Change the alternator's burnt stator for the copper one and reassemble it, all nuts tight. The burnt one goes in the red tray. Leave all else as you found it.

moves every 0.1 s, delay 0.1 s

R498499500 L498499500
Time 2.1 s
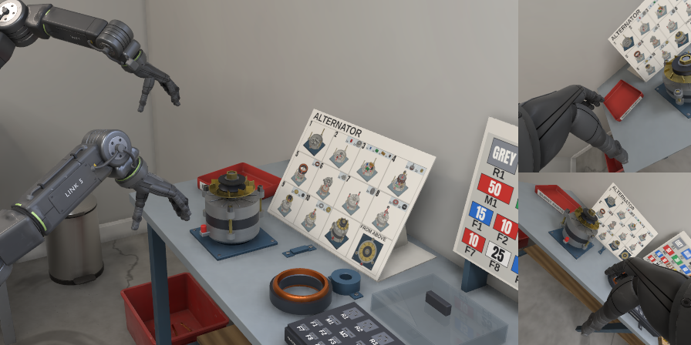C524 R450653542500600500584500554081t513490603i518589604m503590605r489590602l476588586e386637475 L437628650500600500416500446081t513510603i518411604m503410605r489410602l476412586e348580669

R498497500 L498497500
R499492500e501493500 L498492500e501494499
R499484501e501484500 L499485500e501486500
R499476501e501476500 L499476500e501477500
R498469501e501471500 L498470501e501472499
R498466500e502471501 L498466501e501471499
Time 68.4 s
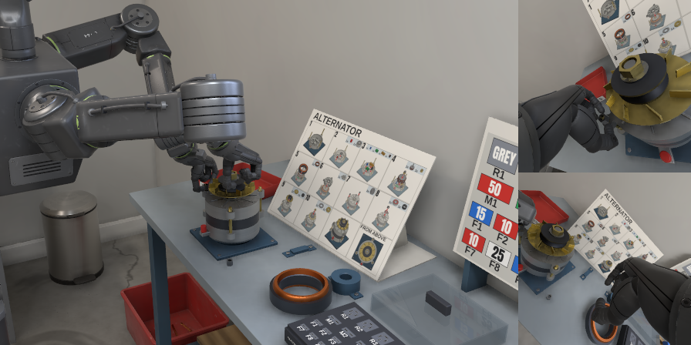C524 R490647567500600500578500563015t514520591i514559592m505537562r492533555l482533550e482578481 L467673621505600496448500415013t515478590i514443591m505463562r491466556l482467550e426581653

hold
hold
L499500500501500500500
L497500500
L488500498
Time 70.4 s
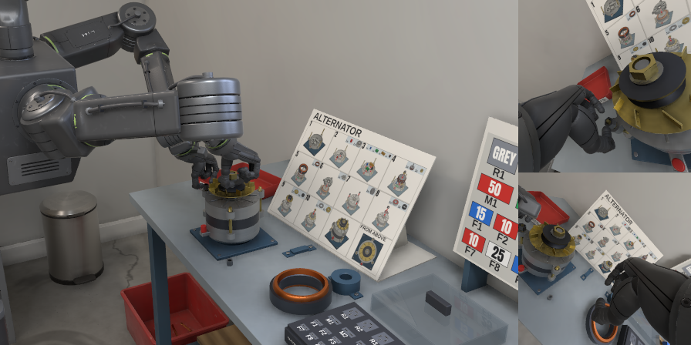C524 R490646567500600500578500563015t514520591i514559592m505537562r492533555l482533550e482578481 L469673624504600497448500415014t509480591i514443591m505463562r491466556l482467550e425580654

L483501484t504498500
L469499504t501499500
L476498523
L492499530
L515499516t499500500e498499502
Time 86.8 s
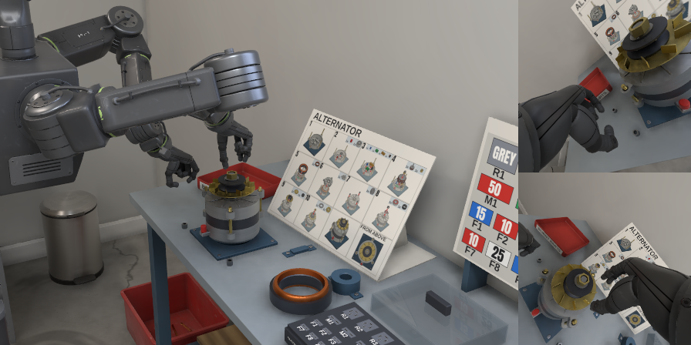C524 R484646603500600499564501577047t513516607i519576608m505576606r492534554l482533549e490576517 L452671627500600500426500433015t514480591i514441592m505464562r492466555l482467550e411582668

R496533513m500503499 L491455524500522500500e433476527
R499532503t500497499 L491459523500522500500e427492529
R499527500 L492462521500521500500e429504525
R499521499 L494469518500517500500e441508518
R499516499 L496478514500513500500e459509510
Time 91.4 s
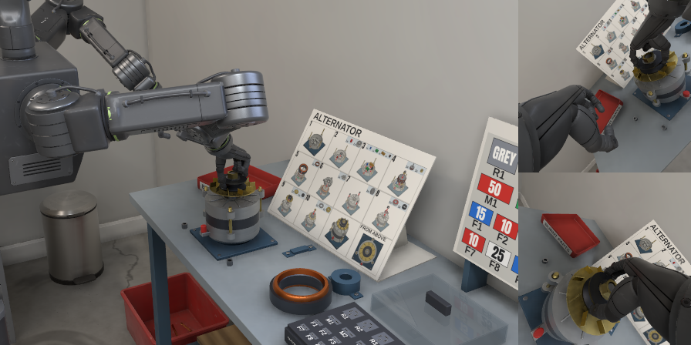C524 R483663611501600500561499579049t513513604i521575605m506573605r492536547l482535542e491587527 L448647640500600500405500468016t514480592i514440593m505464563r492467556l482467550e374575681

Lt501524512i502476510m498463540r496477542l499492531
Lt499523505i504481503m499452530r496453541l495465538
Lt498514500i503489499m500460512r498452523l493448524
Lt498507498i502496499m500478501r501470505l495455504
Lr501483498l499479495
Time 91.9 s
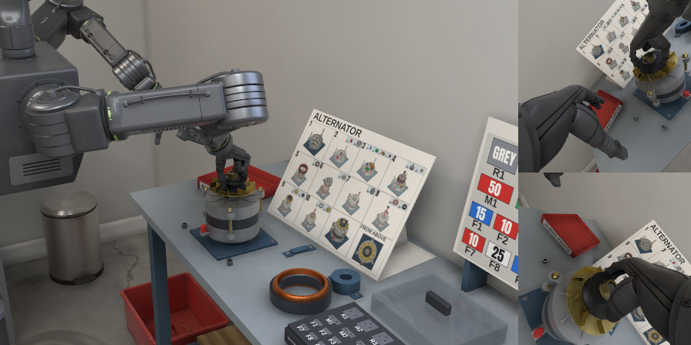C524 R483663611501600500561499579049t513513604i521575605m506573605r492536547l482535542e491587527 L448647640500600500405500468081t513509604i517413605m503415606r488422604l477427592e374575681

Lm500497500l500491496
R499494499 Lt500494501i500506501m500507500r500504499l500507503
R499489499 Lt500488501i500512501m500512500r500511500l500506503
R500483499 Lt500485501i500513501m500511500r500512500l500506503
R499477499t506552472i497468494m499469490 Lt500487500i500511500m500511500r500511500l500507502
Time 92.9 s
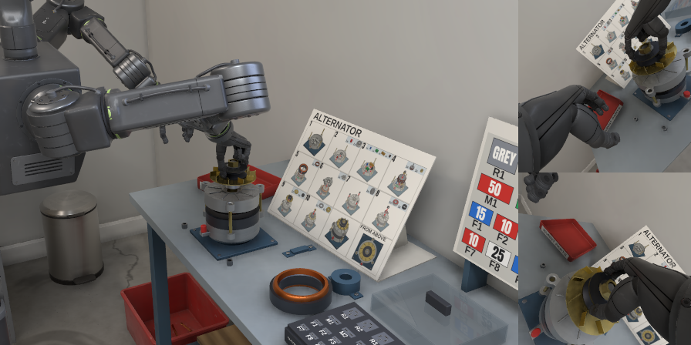C524 R484654611500600500561500579049t513513604i522575605m506573605r492536547l482535542e490583525 L448647641500600500405500468040t512487604i517434606m503434606r489435602l476433592e374575681

R498454499e495477495 Lt500495499i500505499m500503499
R499453498e494476495 Lt502480495i500512497m500507498
R499451498e493474494 Lt500499500i500499500m500501500
R499450497e493475492 Lt500505501i500496501
R500450494e493477489 Lm500497501
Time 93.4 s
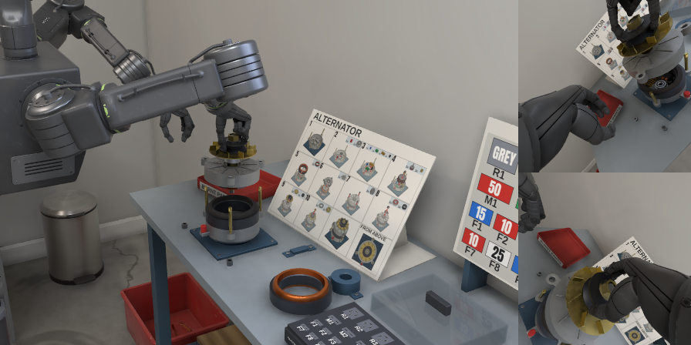C524 R484638611500600500561500579049t513513604i522575605m506573605r492536547l482535542e489573522 L448647641500600499405500468024t513477603i517441605m503439605r489436602l476435592e374574681

R504455485e494481481
R512465471e496488468
R518477458e497496457 L500500495500502499500
R523485450e497502449 L503502490501504497500e506510502
R524489447e495506447 L509505482501507494500e512520502
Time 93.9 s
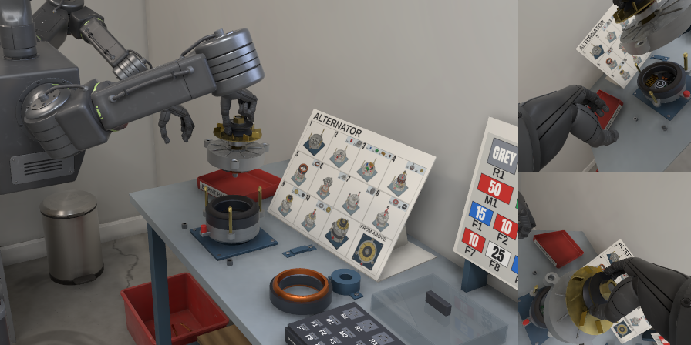C524 R488626603501600500561500579049t513513604i522574605m506573605r492536547l482535542e487567512 L448647641500600499405500469033t513483604i517438605m503437605r489436602l476435592e374575681

R524491447e492508448 L514509474501510491500e517528503
R523491449e489508449 L517512469501513488500
R522491450e487511450 L519514465501516486500
R522490450e485512452 L521514462501517485500
R522489449e483514454 L522515461501517485500
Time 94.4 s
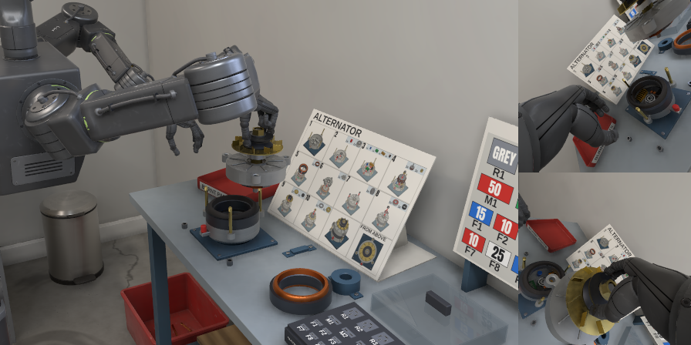C524 R499626581501600500561499579049t513513604i522574605m505573605r492536547l482535542e484571489 L456651630514599500402514485033t513484604i517438605m503437605r489436602l476435592e381583682

R522489449e481515456 L522515461501517485500
R523489449500500500500e480515461 L522516461501518485500
R522489450e479515464 L520519465501516486500
R522489451e479516467 L517524470500514488500
R521489451e479516470 L511527478500510491500
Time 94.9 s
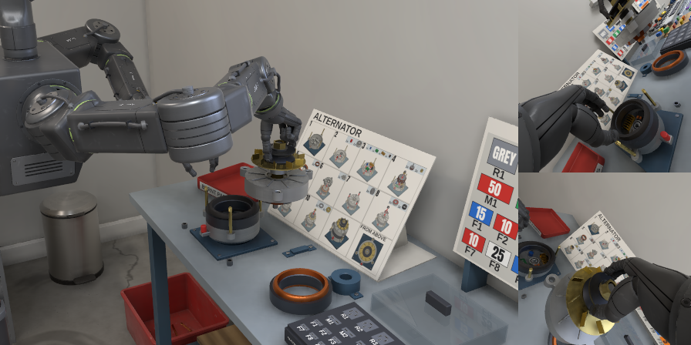C524 R510625560500600501561499579049t513513604i522574605m505573605r492536547l482535542e476579470 L467658614533594496406533508034t513484604i517438605m503437605r489436602l476435592e394594679

R521488451e480516474 L505526487500507494500
R521488451e482514479 L500520494
R521488451e483514481
R522489451e484512484
R522489451e486509487 L497500501
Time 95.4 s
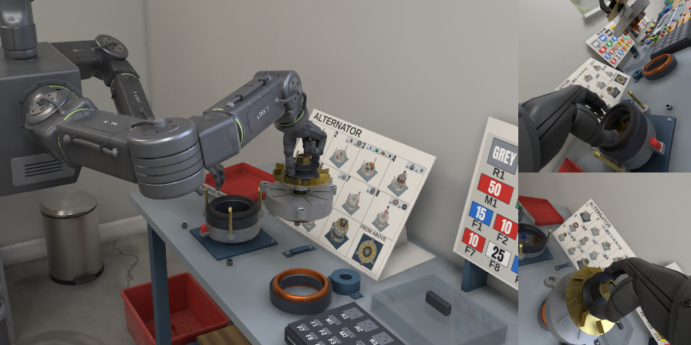C524 R521625539500600501561500579049t513513604i522574605m505573605r492536547l482535542e466586458 L470667609538592494409539516034t513484604i517438605m503437605r489436602l476435592e398604676

R522489451
R522488451
R521488452
R521488452
R520488454
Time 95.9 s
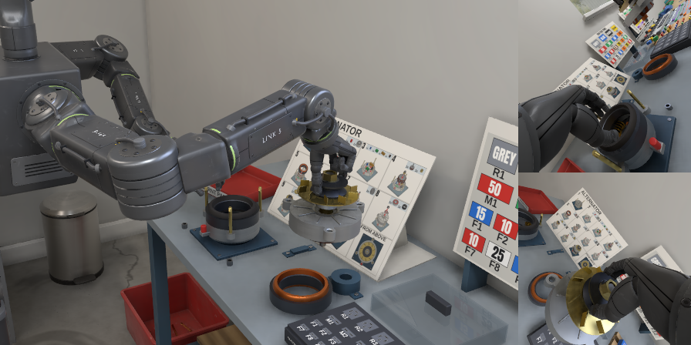C524 R531624518500600501561500579049t513513604i522574605m505573605r492536547l482535542e460591453 L470667609538592494409539516034t513484604i517438605m503437605r489436602l476435592e398604676

R518488458
R514488466
R509488475
R504488485
R500488494
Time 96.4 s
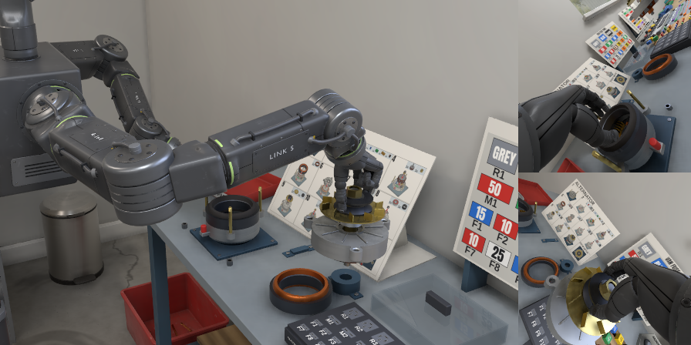C524 R539624502500600501561500579049t512513604i522574605m505573605r492536547l482535542e459592452 L470667609538592494409539516034t513484604i517438605m503437605r489436602l476435592e398604676

hold
hold
hold
hold
hold
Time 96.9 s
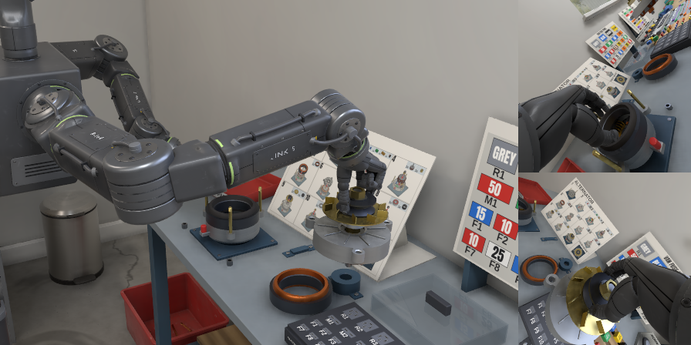C524 R540624501500600500561500579049t512513604i522574605m506573605r492536547l482535542e459592452 L470667609538592494409539516034t513484604i517438605m503437605r489436602l476435592e398604676

hold
L496499502
R494487502 L495498503
R494487503 L494498503
hold
hold
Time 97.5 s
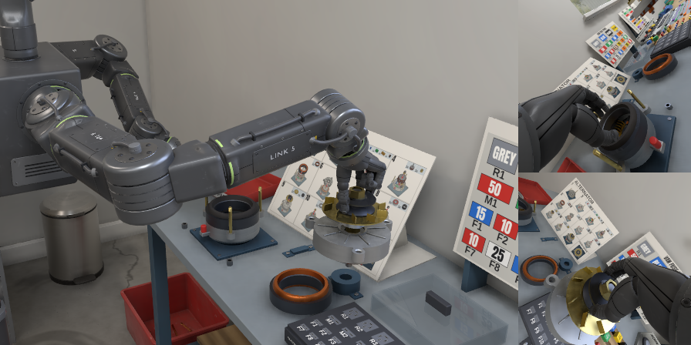C524 R540624501500600500561500579049t512513604i522574605m506573605r492536547l482535542e459592452 L470667610538592494409539516034t513484604i517438605m503437605r489436602l476435592e397604677

R496489501
hold
L497499501
hold
hold
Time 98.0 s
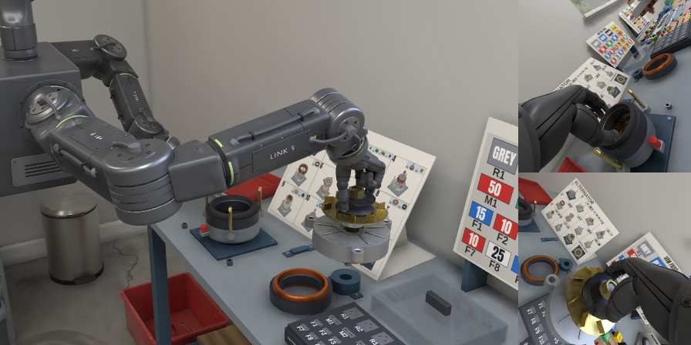C524 R540624501500600500561500579049t512513604i522574605m506573605r492536547l482535542e459592452 L470667610538592494409539516034t513484604i517438605m503437605r489436602l476435592e397604677

L497505501
L497513501499499499500
L497522501
L497527501
L497528502
L496525501e504517494
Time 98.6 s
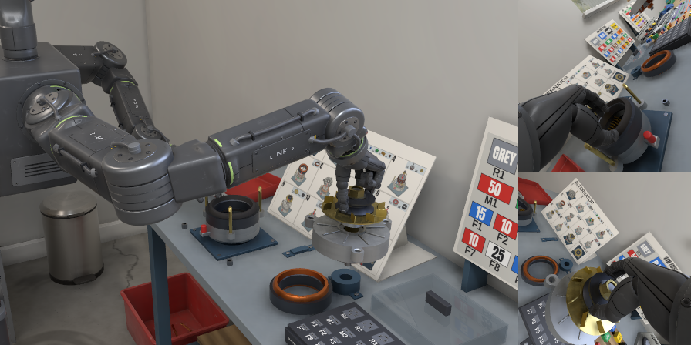C524 R539624501500600500561500579049t512513604i522574605m506573605r492536547l482535542e459592452 L470673610539592493409539515034t513484604i517438605m503437605r489436602l476435592e397609676

L496521501e505513494
L496518501
L497514501
hold
hold
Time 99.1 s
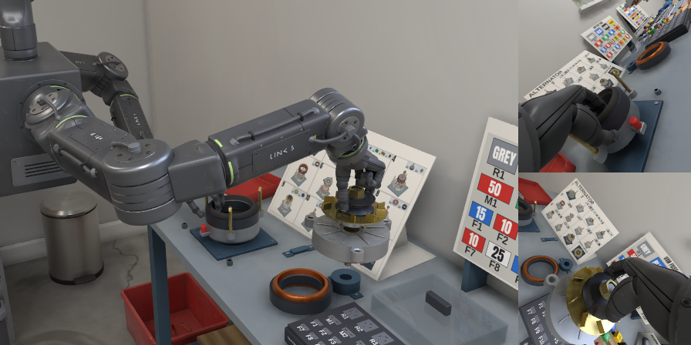C524 R539624501500600500561500579049t512513604i522574605m506573605r492536547l482535542e459592452 L470683610539592493409539515034t513484604i517438605m503437605r489436602l476435592e397615674

Li500501500m500501500r500501500l500499500
Lt500495500i500505500m500505500r500506500l500504500
Li500505500m500505500l500503500
Li500506500m500505500r500506500l500503500
Lt500497500m500505500r500506500l500504500
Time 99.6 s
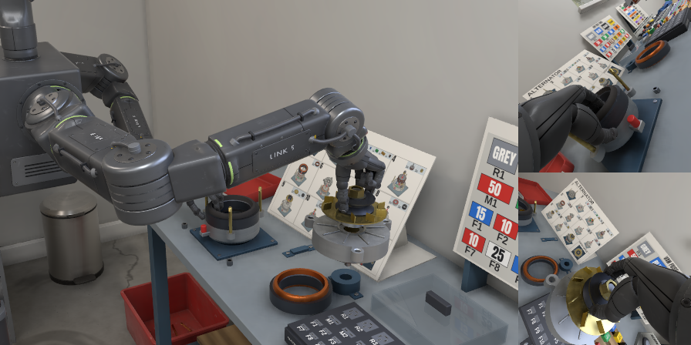C524 R539624501500600500561500579049t512513604i522574605m506573605r492536547l482535542e459592452 L470684610539592493409539515025t513480604i517441606m503442605r489442602l476438592e397616674

Lt500497500i500501500m500505500r500506500l501504500
Lt500496500m500505500r500506500l501505500
Lt500501500m500505500r500501499l500501500
L496499501m500505500
Lt500499500i500502500m500501500r500502499
Lt502476492i500514496m500506497r501503499l500502499
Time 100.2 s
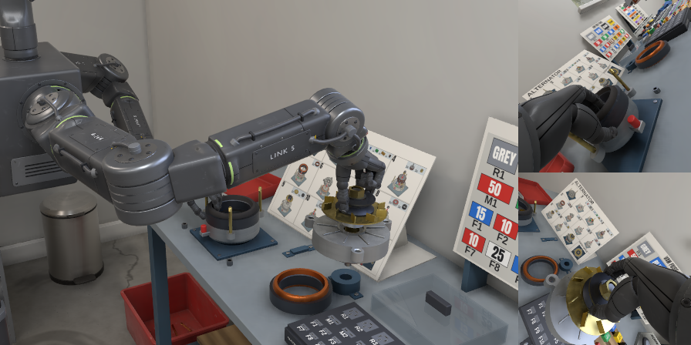C524 R540624501500600500561500579049t512513604i522574605m506573605r492536547l482535542e459592452 L470684610539592493409539515021t513479604i517442606m503449606r489446602l477441592e398616674

Lt505458478i499525490m501512494r501506498l500503499
Lt508452465i499531484m501516491r501509497l500504499
Lt507454466m501516491l500505500
Lt506454466i502530485m501517491
Lr501509497
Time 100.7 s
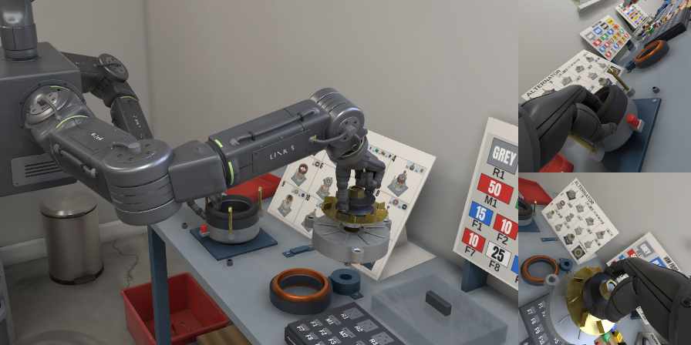C524 R540624501500600500561500579049t512513604i522574605m506573605r492536547l482535542e459592452 L470684610538592494409539515013t516473603i516445605m502450605r489447602l477442592e398616674

Li500531484l500505499
Ll499505499
hold
hold
L496497501
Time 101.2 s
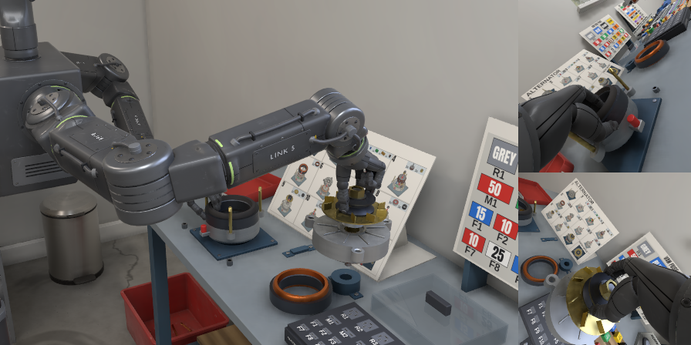C524 R540624501500600500561500579049t512513604i522574605m506573605r492536547l482535542e459592452 L470684610538592494409539515012t519473603i518445605m507451605r490448602l479444591e398615674

L496494501t500455467l498504500
L495489501500499498500
L495482501502499496500
L494474500504500494500
R494488501 L494466500504500494500t498455467m497517490r500509496l500505499e502484503
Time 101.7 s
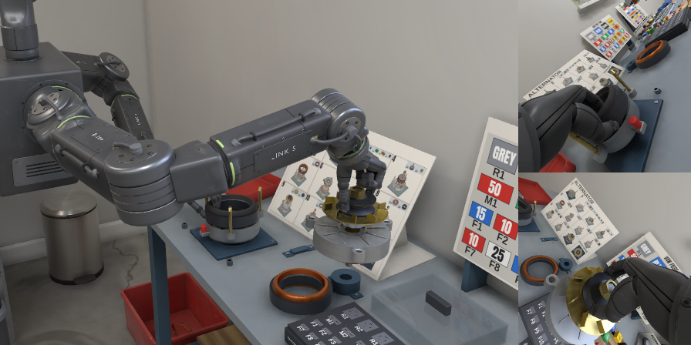C524 R540624501500600500561500579049t512513604i522574605m506573605r492536547l482535542e459592452 L470682610539592495409539515012t520473603i518445605m507451605r490449602l478444592e397615674

L495460500504500495500e503478504
L496455500e502473505
L496456501e499475505
L496463501e499478504
L496473501500500497500t496454466m499515491l500502500
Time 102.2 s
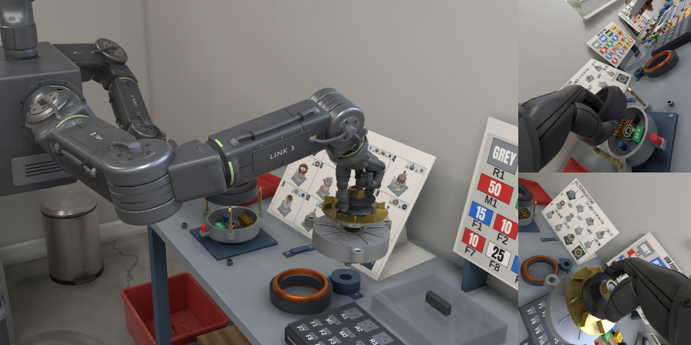C524 R540624501500600500561500579049t512513604i522574605m506573605r492536547l482535542e459592452 L469666610541591498410541517012t520473603i517445605m506452605r489450602l478446591e397606676

L496482501
hold
hold
hold
hold
L495496507
